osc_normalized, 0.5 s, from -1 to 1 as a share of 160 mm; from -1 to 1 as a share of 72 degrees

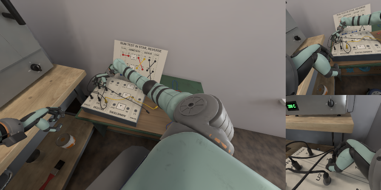R 605 -200 99, -34 64 -69, 88 47 0, 12, tips 15 22 91, 14 57 92, 5 36 62. L 415 19 226, -25 -40 -88, -85 53 0, 11, tips 14 -22 90, 14 -57 92, 6 -36 62. Base. Head -46 46. Camera 129 -59 607, 36 -50 -79, -71 -69 12

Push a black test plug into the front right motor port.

[0.039, -0.090, 0.116, -0.002, 0.003, -0.007, 0.73, 0.000, 0.000, 0.000, 0.000, 0.000, 0.000, 0.000, 0.000, 0.000, 0.003, 0.000, -0.001, 0.000, 0.000, 0.000, 0.72, 0.000, 0.000, 0.000, 0.000, 0.000, 0.000, 0.000, 0.000, 0.000, 0.000, 0.000, 0.000, 0.000, 0.000]
